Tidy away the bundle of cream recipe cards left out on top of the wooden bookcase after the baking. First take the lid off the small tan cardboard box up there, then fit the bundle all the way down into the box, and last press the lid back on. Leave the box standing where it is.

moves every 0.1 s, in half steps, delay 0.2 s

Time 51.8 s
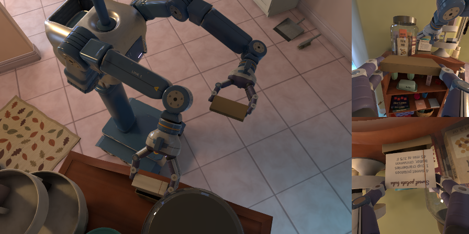C562 R481673289466555423589493456091t500446646i512553647m488554646e426636379 L542680351456500410410500544102t500563645i512440646m488449647e500663456

R490504498
R491506500498502499500 Lt500496501m500499500
R492506503497502501500 Li500509501
R493506506 Li500508501
R495508507497500503500m500480501
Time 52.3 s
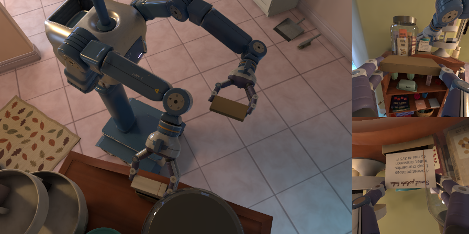C562 R480675288464553423589494455091t500446646i512553647m488554646e427636378 L542681351456500410410500544103t500564645i512440646m488449647e500663456

R497508507496500505500 Lt500495501i500509501
R498508505 Lt500494501m500501500
R498508504498500504500
R497510503500500504500
R497510503
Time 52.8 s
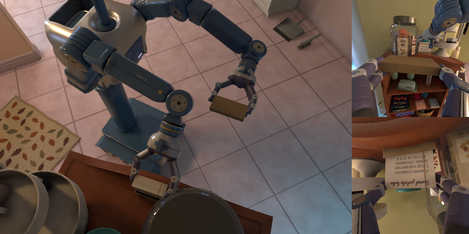C562 R481677289463551422589496455090t500446646i512553647m488554647e428636379 L542680351456500410410500544102t500564645i512440646m488449647e500663456

R497508503501500503500
R495506502501500503500
R493508501501500503500 Lt500495501m500499500
R493508501
R492508503 Li500508501
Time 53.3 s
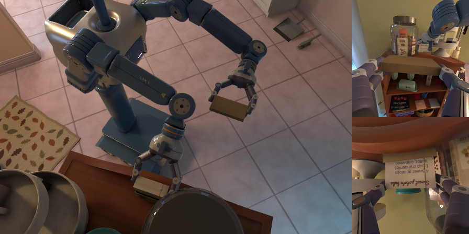C562 R481680289461550423589499455090t500446646i512553647m488554647e429637378 L542680351456500410410500544102t500564645i512440646m488449647e500663456

R492508503502500501500
R490508502 Li500509501
R490508502499502502500 Lm500501500
R490508502499502502500
R490508502
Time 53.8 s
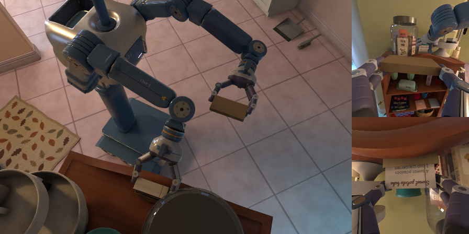C562 R481683288461551423589500455090t500446646i512553647m488554647e429637377 L542681351456500410410500544103t500564645i512440646m488448647e500663456

R490508502
R490506502
R490502502
Lm500499500
Lt500496501i500508501
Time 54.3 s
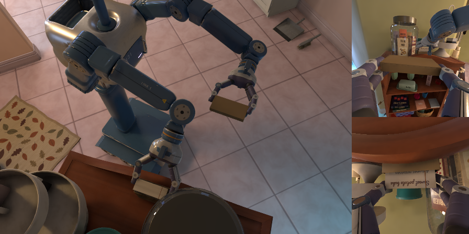C562 R480685288460550423589500454090t500446646i512553647m488554647e430638377 L542681351456500410410500544102t500564645i512440646m488449647e500663456

R494496504499500502500
hold
R494498504t500515500i500486500m500485500 Lt500494501i500509501
Rt500505500i500495500m500495500 Lm500501500
Rt500499500i500501500m500501500
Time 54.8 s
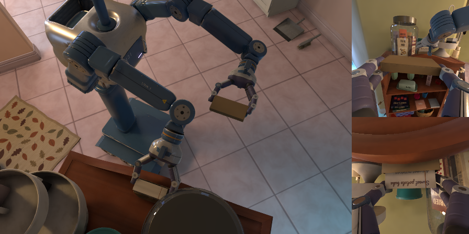C562 R480686288460550423589501454091t500445646i512553647m488554647e430638377 L542680351456500410410500544103t500564645i512440646m488448647e500663456

Rt500497500i500503500m500503500
Rt500496500i500505500m500505500
hold
Rt500497500i500504500m500502500
Ri500502500 Lt500495501m500499500
hold
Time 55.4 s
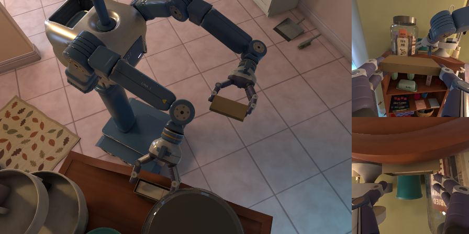C562 R480685288460550423589501454101t500440645i512558647m488559647e430638377 L542680351456500410410500544102t500564645i512440646m488449647e500663456

Rm500501500
R494496504501500498500
R496484509502502496500
R497470516503506493500
R500462526508514482500 Lm500501500
R502464529513522471500
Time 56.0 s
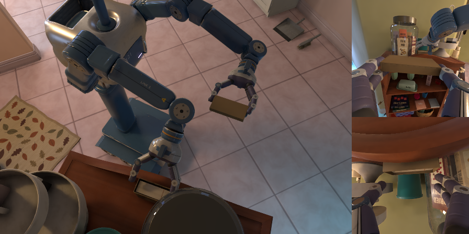C562 R480683289460552424588499453103t500439645i512559647m488559647e429637378 L542680351456500410410500544103t500564645i512440646m488448647e500663456

R503468528516530463500
R503472523517532462500
R502478520518534458500
R501482518517536455500 Lm500499500
R498486514517536455500
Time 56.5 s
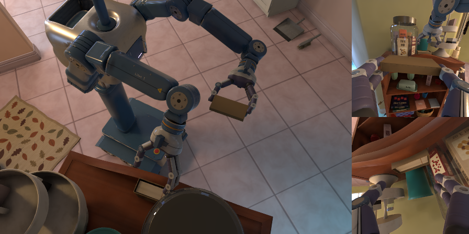C562 R482676296463573443571482432103t500439645i512559647m488559647e431639376 L542680351456500410410500544102t500564645i512440646m488449647e500663456

R497488512518536453500 Li500508501
R497490512520538454500
R497492512520538454500 Li500509501
R497494512520538454500 Lm500501500
R494494513517536455500 Lt500494501
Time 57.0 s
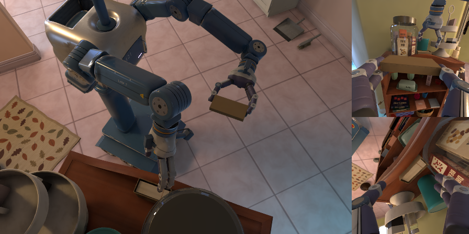C562 R485673299482592466535474410103t500439645i512559647m488559647e429641369 L542680351456500410410500544103t500564645i512440646m488448647e500663456

R494496513516532459500
R493494512513528464500
R493498510511520474500
R494498508507514484500
Lt500495501m500499500
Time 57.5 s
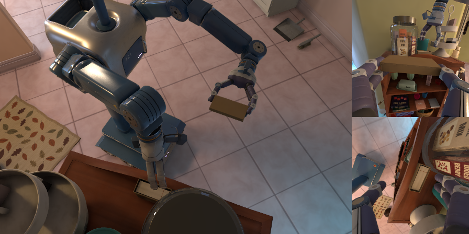C562 R486671301507598481502481402103t500439645i512559647m488559647e420640366 L542680351456500410410500544102t500564645i512440646m488449647e500663456

Lt500496501
Li500508501
hold
R492502508501502498500t500506500i500495500m500496500 Lt500495501i500509501
R506502516502504495500 Lt500494501
R523500527505508489500i500495500m500496500 Lm500501500
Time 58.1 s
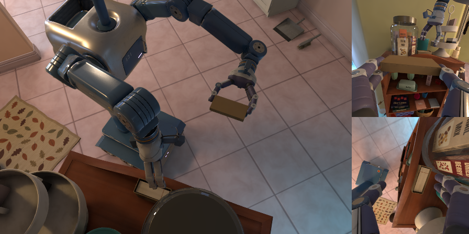C562 R486671301509598482499482402103t500439645i512559647m488559647e419639366 L542680351456500410410500544103t500564645i512440646m488448647e500663456

R541498542507514484500i500495500m500496500
R554498552508518477500t500501500m500496500
R559498559509520475500t500501500m500496500
R561496560511522474500t500503500
R561496560511522474500t500502500i500497500m500498500 Lt500495501
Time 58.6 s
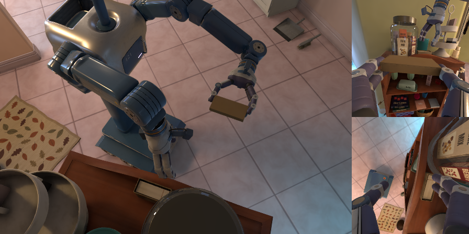C562 R498671309520597486486488402090t500445645i512552647m488553647e421637371 L542681351456500410410500544102t500564645i512440646m488449647e500663456

R564498559511520474500t500509500i500492500m500493500 Lm500499500
R565498557511520474500t500502500i500498500m500498500
R565496557512520473500t500499500i500502500m500501500 Li500508501
R565496561511520474500t500497500m500503500
R563498565510518476500 Li500509501
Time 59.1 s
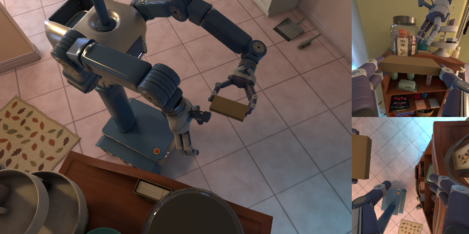C562 R514670322537592489469501405079t500451646i512547647m488548647e423635377 L542680351456500410410500544102t500564645i512440646m488449647e500663456

R561500570508512482500
R556504571504508486500
R548506569 Lm500501500
R535506559
R522504545
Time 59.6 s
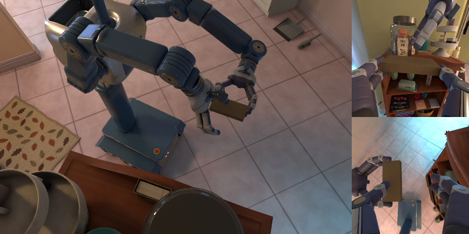C562 R533670340551585489457514411086t500448646i512551647m488551647e429634389 L542680351456500410410500544103t500564645i512440646m488448647e500663456

R513504530
R503500514
hold
Lm500499500
Li500508501
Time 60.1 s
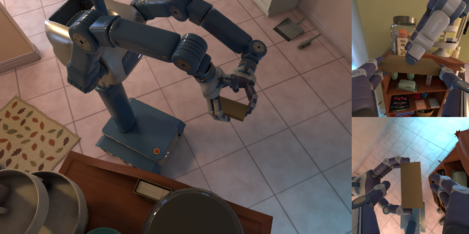C562 R539671348551585489457514411086t500448646i512551647m488551647e432634393 L542680351456500410410500544102t500564645i512440646m488449647e500663456

R494500504 Lt500496501
hold
R494506504t500514500i500488500m500489500 Lt500495501i500509501
R494520504 Lt500494501m500501500
R494530504i500488500m500489500
R494528504i500488500m500488500
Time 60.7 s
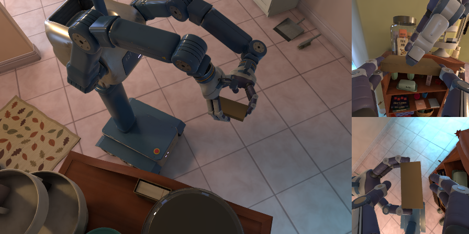C562 R539673348552585489457515411069t500457646i512543647m488544647e432634394 L542680351456500410410500544103t500564645i512440646m488448647e500663456

R495518502t500505500i500488500m500488500
R495508502t500507500i500494500m500493500
Rt500506499i500497499m500497499 Lt500495501
Rt500501500i500496500m500495500 Lm500499500
Rt500505499i500494499m500494499
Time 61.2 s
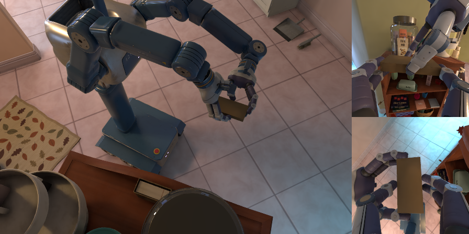C562 R539678348552585489457515411049t500465645i512531646m488532647e431634394 L542681351456500410410500544102t500564645i512440646m488449647e500663456

Rt500512497i500489498m500489498 Li500508501
Rt500519496i500486497m500486497
Ri500487497
Rt500519496i500486497m500486497 Li500509501
Lt500497501i500504501
Lt500501500i500500501
Lt500502500i500498500m500498500
Lt500504500i500496500m500495500
Lt500509500i500490500m500485500
Lt500509500i500490500m500483500
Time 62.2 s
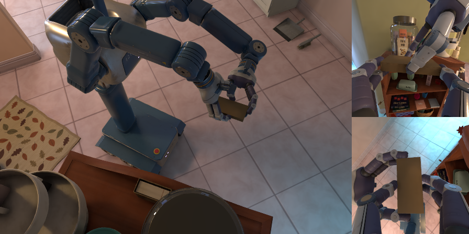C562 R539678348551585489457514411046t500467645i512529647m488530647e431634394 L542680351456500410410500544106t500566645i512438646m488448647e500663456

Lt500504500i500494500
Lt500499500
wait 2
R490498493
R481500474
R465500454 Lt500500501
